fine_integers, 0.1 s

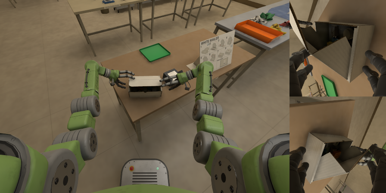R 617 -152 143, -2 82 -57, -40 52 76, 126, tips 19 -73 147, 18 73 147, -18 73 147, -18 -73 147. L 674 122 124, 13 -78 -61, -2 61 -79, 110, tips 19 63 147, 18 -63 147, -18 -62 146, -18 63 146. Base. Head 0 55. Camera 107 0 739, 57 0 -82, 0 -100 0
61654,-15209,14325,-5573,25807,13561,12610,1880,-7272,14679,1842,7276,14673,-1842,7302,14697,-1842,-7289,14677,67409,12199,12362,-1114,27232,-13380,10982,1856,6308,14660,1843,-6274,14656,-1842,-6241,14628,-1842,6295,14638,0,0,0,-4,9615

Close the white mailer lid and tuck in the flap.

61606,-13314,14133,-5555,25743,13674,12610,1876,-7261,14685,1842,7263,14684,-1842,7288,14708,-1842,-7275,14688,67270,12105,12356,-1097,27232,-13366,10842,1856,6308,14661,1842,-6120,14678,-1842,-6250,14620,-1842,6390,14626,0,-1,0,12,9612
